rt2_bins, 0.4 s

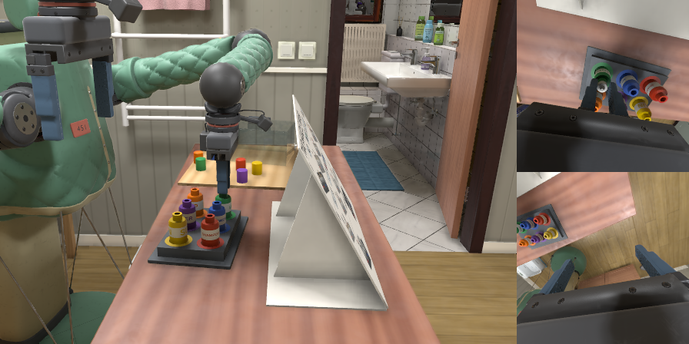R 557 -684 318, 0 0 -100, 0 -100 0, 110. L 641 -323 98, 0 0 -100, 9 -100 0, 20. Camera 882 -1206 453, -18 93 -34, 98 19 1

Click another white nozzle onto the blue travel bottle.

0 128 128 128 128 128 128 0 128 129 135 128 128 128 187
